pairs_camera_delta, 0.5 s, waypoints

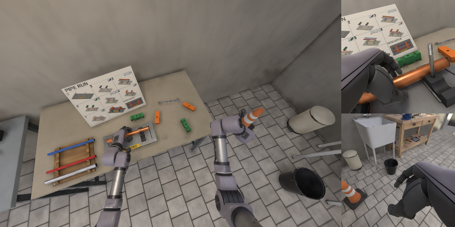R 413 100 737, 25 0 97, 77 61 -20, 26, tips 15 18 124, 23 75 126, 5 44 74, -11 41 66, -27 38 59. L -268 137 854, 28 6 96, 29 95 -14, 39, tips 15 -20 124, 23 -74 125, 5 -74 125, -11 -40 64, -27 -39 57. Base. Head 0 63. Camera 853, 0 -45 -89

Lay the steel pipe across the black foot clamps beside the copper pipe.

R: grip=-1 thumb thumb_x=+0 thumb_y=+0 thumb_z=+0 index index_x=+0 index_y=+1 index_z=+0 middle middle_x=+0 middle_y=+0 middle_z=-1 ring ring_x=+0 ring_y=+0 ring_z=-1 little little_x=+0 little_y=+0 little_z=+0 | L: position x=-2 y=-19 z=-46 grip=+1 thumb thumb_x=+0 thumb_y=+0 thumb_z=+0 index index_x=+1 index_y=-1 index_z=+0 middle middle_x=+0 middle_y=+0 middle_z=+0 ring ring_x=+0 ring_y=+0 ring_z=+2 little little_x=+0 little_y=+1 little_z=+2
